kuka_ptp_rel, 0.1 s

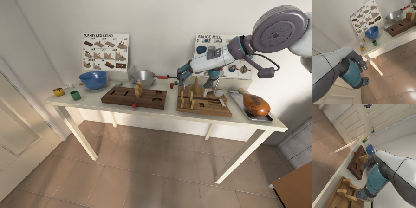R joints 148 66 -95 124 94 -48 -26, 684 -167 199, 52 -2 -86, 19 98 9, 85, tips 21 5 153, 33 111 155, 9 111 155. L joints 23 71 65 107 82 -106 0, 469 690 239, 0 0 -100, -100 0 0, 25, tips 22 -35 153, 34 -80 154, 9 -80 154. Torso joints 281. Base. Head 0 36. Camera 265 0 395, 80 0 -59, 0 -100 0

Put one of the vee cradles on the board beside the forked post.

R: PTP_REL {A1 -0.32, A2 1.63, A3 0.05, A4 -2.87, A5 4.93, A6 -2.64, A7 -5.27}
R: GRIP(99.4)
R: SET_index({index_x 0.0, index_y -0.6, index_z -1.0})
L: GRIP(26.2)
